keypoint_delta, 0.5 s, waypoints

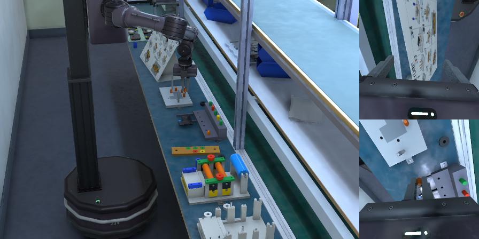R 26 1115 2362, 0 100 -1, 99 0 -14, 11. L -76 922 2888, 0 100 0, -99 0 -11, 110. Base. Camera 1238, 0 48 88, 100 0 0

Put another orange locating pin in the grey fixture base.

R462514591510501497489501506 L499500501 B500500500
